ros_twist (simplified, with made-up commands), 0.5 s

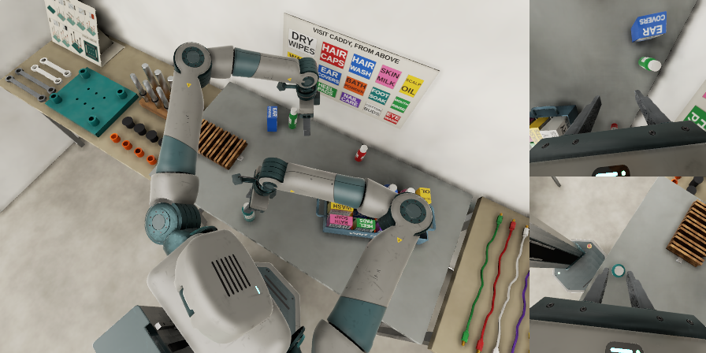R 288 218 970, -21 25 -94, 78 63 -1, 42. L 671 307 969, 7 -8 -99, 73 68 0, 80. Base. Camera 116 -85 1890, 27 33 -90, 73 -68 -3

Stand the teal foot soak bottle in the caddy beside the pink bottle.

right_twist: {linear: {x: -0.005, y: 0.013, z: -0.008}, angular: {x: 0.01, y: 0.00, z: 0.00}}
right_gripper: {position: 0.042}
left_twist: {linear: {x: -0.029, y: 0.223, z: -0.031}, angular: {x: 0.10, y: 0.08, z: 0.04}}
left_gripper: {position: 0.080}
cmd_vel: {linear: {x: 0.000, y: 0.000}, angular: {z: 0.000}}
